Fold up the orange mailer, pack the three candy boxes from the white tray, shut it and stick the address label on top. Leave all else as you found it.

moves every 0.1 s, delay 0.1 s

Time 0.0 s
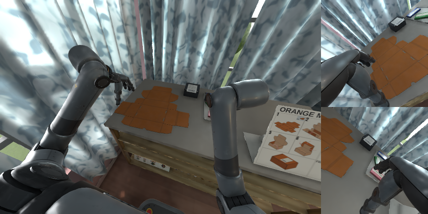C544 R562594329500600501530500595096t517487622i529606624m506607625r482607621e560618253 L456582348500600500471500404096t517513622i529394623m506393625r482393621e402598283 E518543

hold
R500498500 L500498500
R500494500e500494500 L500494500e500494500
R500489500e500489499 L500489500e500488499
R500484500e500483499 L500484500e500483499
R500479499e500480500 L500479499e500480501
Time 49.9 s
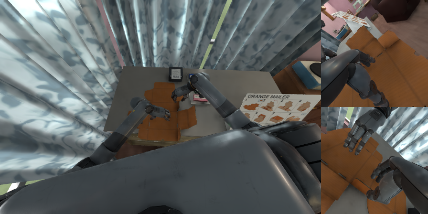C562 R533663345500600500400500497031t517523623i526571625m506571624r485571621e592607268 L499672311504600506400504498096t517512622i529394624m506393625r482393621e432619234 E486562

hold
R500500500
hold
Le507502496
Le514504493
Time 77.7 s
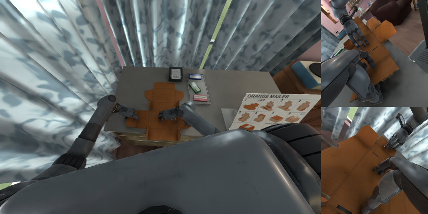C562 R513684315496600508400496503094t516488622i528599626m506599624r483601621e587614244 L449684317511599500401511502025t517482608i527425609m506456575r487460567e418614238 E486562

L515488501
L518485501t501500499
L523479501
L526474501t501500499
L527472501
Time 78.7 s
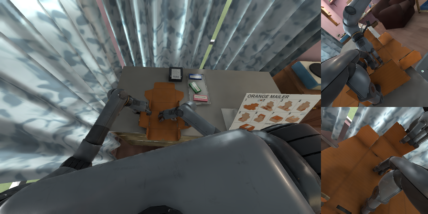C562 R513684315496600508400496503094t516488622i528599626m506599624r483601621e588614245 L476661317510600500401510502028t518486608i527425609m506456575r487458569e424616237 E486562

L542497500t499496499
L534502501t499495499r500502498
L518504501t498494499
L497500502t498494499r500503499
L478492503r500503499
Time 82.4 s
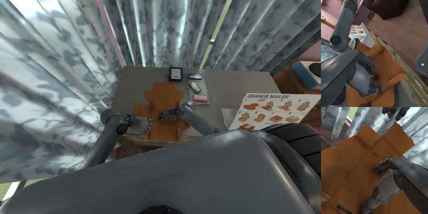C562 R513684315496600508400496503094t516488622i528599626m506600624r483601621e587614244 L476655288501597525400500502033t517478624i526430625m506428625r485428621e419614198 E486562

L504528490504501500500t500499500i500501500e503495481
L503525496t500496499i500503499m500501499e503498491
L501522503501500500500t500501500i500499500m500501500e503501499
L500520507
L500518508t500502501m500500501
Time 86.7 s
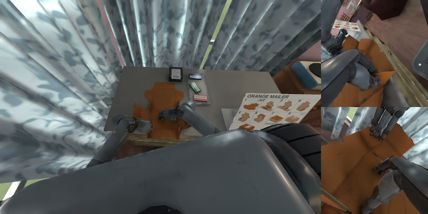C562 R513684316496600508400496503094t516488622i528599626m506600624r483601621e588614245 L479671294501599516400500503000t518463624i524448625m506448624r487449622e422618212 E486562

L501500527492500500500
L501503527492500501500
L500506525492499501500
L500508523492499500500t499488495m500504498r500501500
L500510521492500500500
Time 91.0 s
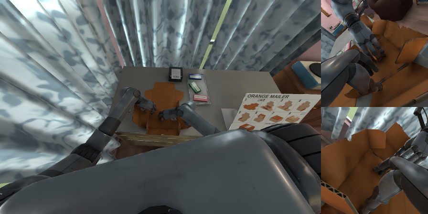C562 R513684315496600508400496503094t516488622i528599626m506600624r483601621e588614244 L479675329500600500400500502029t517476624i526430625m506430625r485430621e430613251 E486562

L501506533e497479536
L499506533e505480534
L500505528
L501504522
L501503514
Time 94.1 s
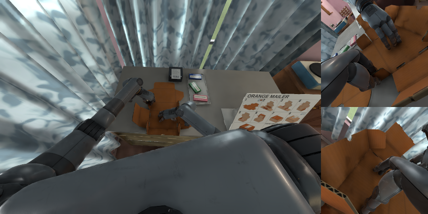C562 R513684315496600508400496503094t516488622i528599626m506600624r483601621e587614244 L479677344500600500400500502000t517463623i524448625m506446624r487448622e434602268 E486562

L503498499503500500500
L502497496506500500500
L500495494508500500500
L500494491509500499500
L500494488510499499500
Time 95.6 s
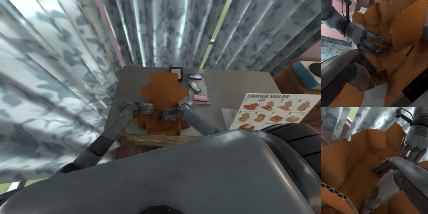C562 R513684315496600508400496502094t516488622i528599626m506600624r483601621e588614245 L479674328501584554400500502000t516462623i524448625m506447624r487448621e419616226 E486562

L499511490507500500500
L499511492504500500500
L499508495502500500500
hold
Lt506487496
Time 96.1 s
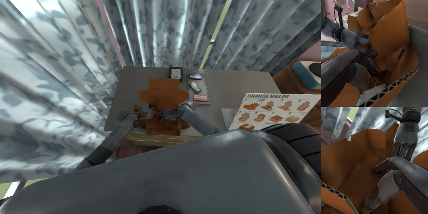C562 R513684315496600508400496502094t515489622i528599626m506600624r483601621e588614245 L479675325502577563400500502000t516462623i524447625m506447624r487448621e419617220 E486562

hold
L500506500t506484494i499509496m500502499r500504498
L500508500t506474489i499515494m500505498r500506497
L499510500t507469485i499518492m500506497
L499511500
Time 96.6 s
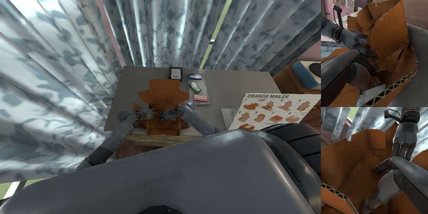C562 R513684315496600508400496502094t515489622i528599626m506600624r483601621e588614245 L480676325502577564400500503000t517462623i524448625m506447623r487449621e419617220 E486562

Rt501504501 L498511500m500506497
Li499518491
Lr500504498
hold
hold
R503507500t501513504i499492500m500491501r501489500 L498510502
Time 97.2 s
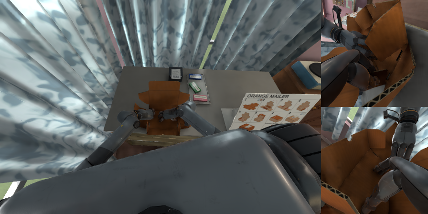C562 R513684315496600508400496502094t515489622i528599626m506600624r483601621e587614245 L480676325502577564400500503000t517461623i524447625m506448623r487449620e419617220 E486562

R503499500t502527505i499484501m500487500 L498512502
R502487500t503543503i498474501m500482500
R502476500500500500500t503542500i498478500m500487499 Lt504470485i498519491r500503499
R505470496502500500500t502531495i499484498m500490499r500496500
R507471492503500499500t499489499i500497499m500489501r502481500
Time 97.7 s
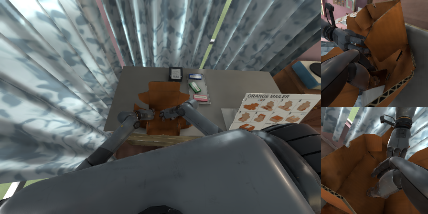C562 R514677314497600508400497502031t518531626i526575626m506583624r484590621e590613243 L480676324502577564400500503000t516460623i524447625m506448623r487449620e419617220 E486562

R505483495t499489499i500497499m500488501
R502495500501500500500
R500501502r501493499
L497512502
hold
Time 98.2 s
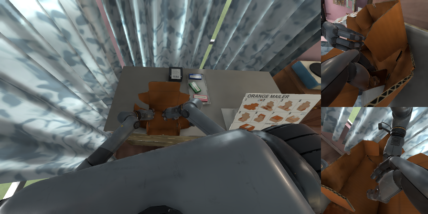C562 R516670312497599511400497502029t517524624i526570625m506570625r485570621e594610239 L480676324502577564400500502000t516460623i524447625m506447623r487449620e419617220 E486562

hold
R499501503
R497500504
R501493499502499500500
R509482491505499499500
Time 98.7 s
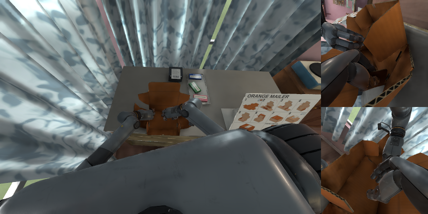C562 R516669311497599512400497502029t517524624i526570625m506570625r485570621e594610239 L480677324502577564400500502000t516460623i524447625m506447623r487448620e419617219 E486562

R515475485506500498500
R516474483507500498500
R516482482508500498500
R516491480509499499500e509478462
R516502478512499499500e505475456
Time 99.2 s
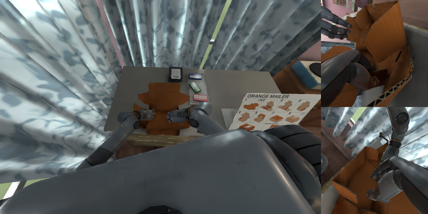C562 R524658302500596527400499501029t517524624i526570625m506570625r485570621e602600222 L480677324502577564400500502000t516460623i524447625m506447623r487448620e419617220 E486562

R517511477515500499500 L498512503
R515516481514500499500
R512519487510500499500
R507520497506500500500
R502520506
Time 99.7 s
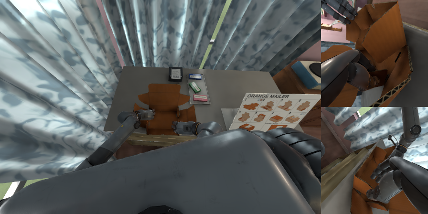C562 R532665294500588547400500501029t517524624i526570625m506570625r485570621e602589207 L480677324502577564400500502000t516460622i524447625m506447623r487449620e419617220 E486562

R500519511 L497511502
R500518511 L497512502
R500514509
R500510507
R499506505
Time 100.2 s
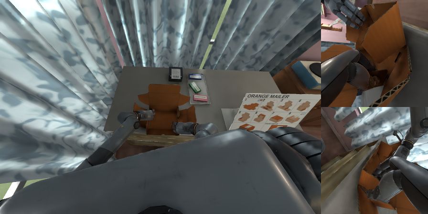C562 R532672297500588547400500501029t517524624i526570625m506570625r485570621e602593211 L480677324502577564400500502000t516460622i524447625m506447623r487448620e419617220 E486562

hold
hold
R500501502
hold
hold
R500502504
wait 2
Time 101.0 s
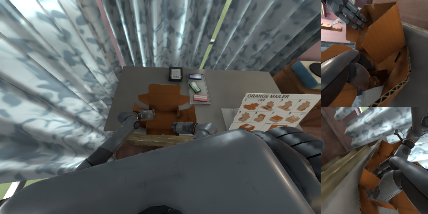C562 R532674298500588547400500501029t517524624i526570625m506570625r485570621e602594212 L480677324502577564400500502000t516460622i524447625m506447623r487448620e419617220 E486562

hold
Rt500505500i499493500m500494500r500496500
hold
Rt500505500i499493500m500494500r500496500
Rt500505500i499493500m500494500r500496500
Rt500505500i499493500m500494500r500496500
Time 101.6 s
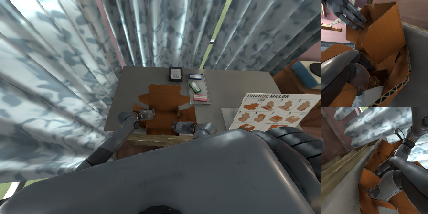C562 R532674298500588547400500501018t517529624i525563625m506564625r486566621e602594212 L480677324502577564400500502000t516460622i524447625m506447623r487448620e419617220 E486562

Rt500505500i499493500m500494500r500496500
Rt500505499i499492499m500494499r500496500
Rt500505499m500494499r500496500
Rt500505500m500494500r500496500
Rt499500500m500501500r501494500
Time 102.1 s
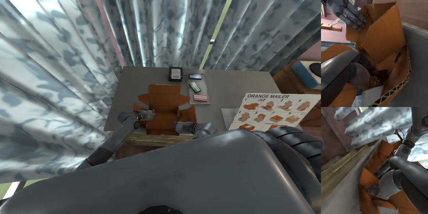C562 R532674298500588547400500501002t517535623i524554625m506554624r486559621e602594212 L480677324502577564400500502000t516460622i524447625m506447623r487448620e419617220 E486562

Rt501512496i499491497m500499499r501490500
Rt503525489i499484493m500496497
Rt505533483i498479489m500492495
Ri498478489m500492496r500495498
Ri498477488m500492496r500494497
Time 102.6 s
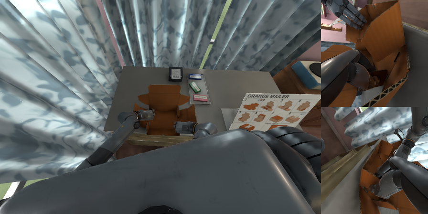C562 R532674298500588547400500501000t517539622i524553625m506552623r487551621e602594212 L480677324502577564400500502000t516460622i524447625m506447623r487448620e419617220 E486562

Ri498477489
hold
L498511503
hold
hold
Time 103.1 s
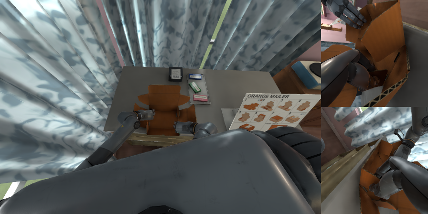C562 R532674298500588547400500500000t517539622i524553625m506552623r487550621e602594213 L480677324502577564400500502000t516460622i524447625m506447623r487448620e419617220 E486562

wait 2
R498502505496500500500
R497503509491500500500e499510514
R498503513487500500500e501512523 L498511503
R499504514483500500500e505512532 L497512503
R500505516482500500500e506511538
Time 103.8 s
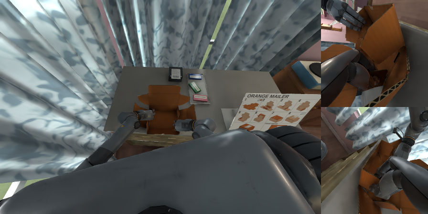C562 R531674301500594535400500500000t516538622i524552625m506552623r487551621e603598222 L480678324502577564400500502000t516460622i524447625m506447623r487448620e419617220 E486562

R500507516482501500500 L498511502
R500508515481501500500
R500510515481500500500
R501511514482500500500 L498512502
R501512513483500500500
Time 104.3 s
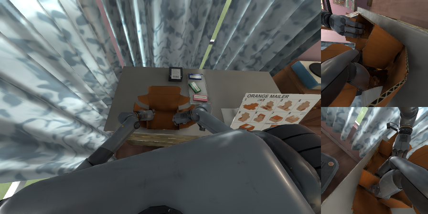C562 R531676307500600502400500500000t516538622i524551625m506552623r487551621e603603242 L480678324502577564400500502000t516460622i524447625m506447623r487448620e419617220 E486562

R501512511486500500500
R501511508489500500500
L497511503
hold
hold
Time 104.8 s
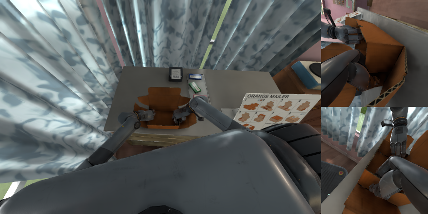C562 R531678309500598482400500500000t516538622i524551625m506552623r487551621e601605251 L480678324502577564400501502000t516460622i524446625m506447623r487448620e419617220 E486562

hold
Rt507531484r501493496 L497512503502499500500t504476490i499517493m500505498r500503499
L496514502508499500500t504480492i499515494m500504499r500502499
L495515502511499501500t503483494i499513495m500503499
L495515502510498501500t503485495i499512495m500502499r500502499
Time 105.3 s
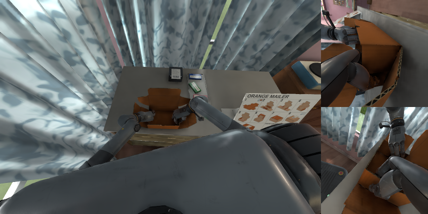C562 R531678309499598482400500500000t517538622i524551625m506552623r487550621e601605251 L479679324502569573400501502000t516460622i524446625m506446624r487447621e419617217 E486562

L495515502506499501500t503487496i499511496
Lt503488496i499510496m500502499r500502499
Lt503489496
R501506501500500499500 Lt503489497
Lt503490497i499509497
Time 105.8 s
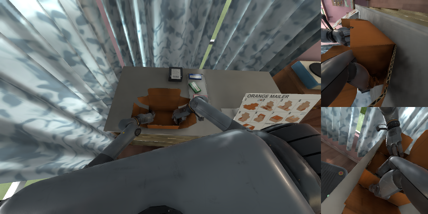C562 R531678309500598482400500501000t517538622i524551625m506552623r487550621e601605251 L479680324501564577400500501000t514461623i524447625m506446623r487447621e420617215 E486562

hold
Lt504488496
Lt505477490i499516493m500505498r500503499
L496511502t507465481i498523488m500509496r500505498
L496512502t508463479i498525487m500510495
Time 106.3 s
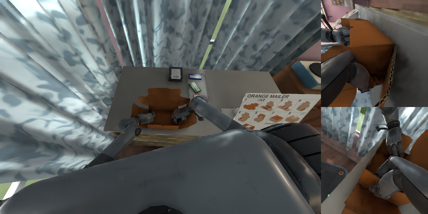C562 R531678309500598482400500501000t517538622i524551625m506552623r487550621e601605251 L479680324500564577400500500000t514460623i524447625m506446623r487447621e420617215 E486562

hold
L496512502i498524487
hold
hold
R499501502500500500500
hold
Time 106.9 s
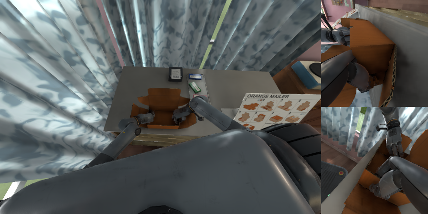C562 R531678309500598482400500501000t517538622i524551625m506552623r487550621e601605251 L479680324500564577400500500000t514460622i524447625m506447623r487447621e420617215 E486562

hold
hold
hold
R499501502500500500500
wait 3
Rt504519492i499487494m500496498r500497498
Rt501503499i500498499m500499500r500499500
Rt500499500i500501500m500501500r500501500
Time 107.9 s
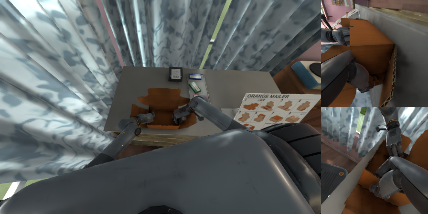C562 R530678309499598481400499500000t517538623i524551625m506552623r487550621e601605251 L479680324501564577400500500000t514460622i524447625m506447623r487447621e419617215 E486562

Rt500499500i500502500m500502500r500502500
Rt500499500i500502500m500502500r500502500
Rt500498500i500502500m500503500r500503500
Rt500493500i501511500m500508500r499508500
Rt500487501i501515500m500514501r499514500
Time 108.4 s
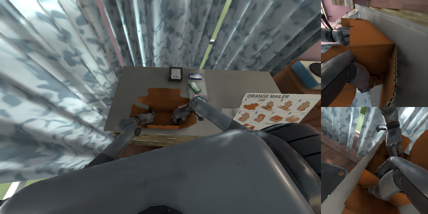C562 R530678309499598482400499501003t517535623i524554625m506554624r487553621e601605251 L479680324501564577400500500000t514460622i524447625m506447623r487447621e420617215 E486562

Rt500483501i502519500m500515501r498518500
Rt500482501i502518500m500516501r498519500
Rt500482500i502517500m500517500r498520500
Rt500489500i501512500m500515500
Rt500492499
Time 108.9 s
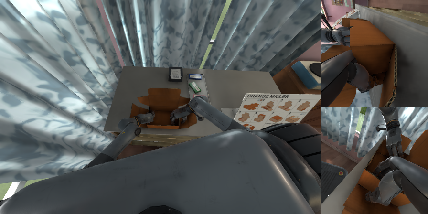C562 R530678309499598482400499501046t517514624i526578625m506575625r485577621e601605251 L479680324501564577400500500000t514460622i524447625m506447623r487447621e420617215 E486562

R500501502
Rt500497499
hold
R500500502
R500499502
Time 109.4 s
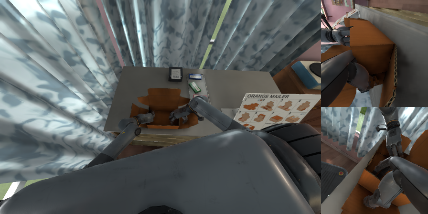C562 R530678309499598482400500501062t517507623i527585625m506585625r484585621e601605251 L479680324501564577400500500000t514460622i524447625m506447623r487447621e420617215 E486562

R501495503500500499500t500501501
R500487504t500502501
R500481505
R499479505500500500500
R501479505
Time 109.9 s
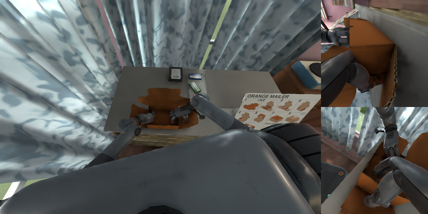C562 R531671310500598482400500501061t517508624i527585625m506585625r484585621e603603251 L479680324501564577400500500000t514460622i524447625m506447623r487447621e420617215 E486562

R503479506501500501500
R509478507504500502500
R518476508510501504500
R525475509515502506500
R529475509517502506500
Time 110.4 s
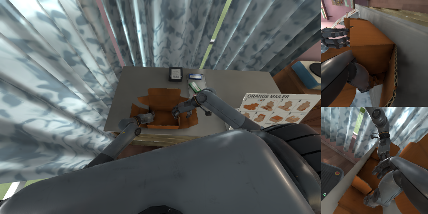C562 R537658313495600493400496501060t517508624i527585625m506585625r484585621e610596243 L479680324501564577400500500000t514460622i524447625m506447623r487447621e420617215 E486562

R528478511516501506500
R525484515513501505500
R518492519509501503500
R511499524
R505503527
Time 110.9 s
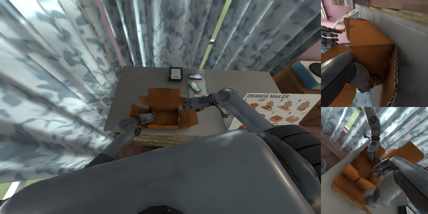C562 R549649321487598518401486502060t517508624i527585625m506585625r484585621e612592236 L479680324501564577400500500000t514460622i524447625m506447623r487447621e419617215 E486562

R501503528
R500502527
R500501525
R502499513
R506495485e503496480 L497513500
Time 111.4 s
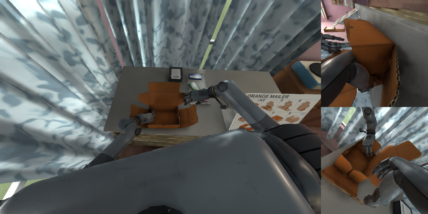C562 R550650333487598517401486501060t517508624i527585625m506585625r484585621e611594246 L479680324500564577400500500000t514460622i524447625m506447623r487447621e420617215 E486562

R511493465499502501500
R513493468497507505500 L497512500
R514494480495512508500 L497511500
R515496489494514509500
R517499492495514509500 L497512500
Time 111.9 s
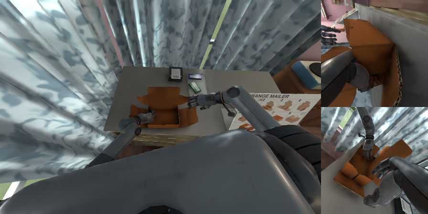C562 R557646320481597515403479514060t517508624i527585625m506585625r484585621e611591227 L479680324500565576400500500000t514460622i524447625m506447623r487447621e420617215 E486562

R520504492497515509500
R524509492500516508500
R528514494502517508500
R525521496503515508500
R518531497503511508500
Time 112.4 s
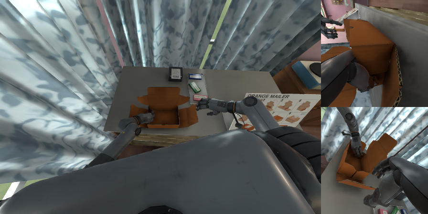C562 R569650315470593521416464541060t517508624i527585625m506585625r484585621e603593213 L479680324500564576400500500000t514460622i524447625m506447623r487447621e420617215 E486562

R510536499504506507500
R503533501503503506500
R499525502502501504500
R498513502
hold
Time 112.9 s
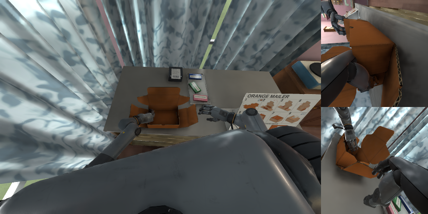C562 R573664314462588529425453546060t517508624i527585625m506585625r484585621e596600213 L479680324500564576400500500000t514460622i524447625m506447623r487447621e420617214 E486562

hold
hold
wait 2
R499500501
hold
hold
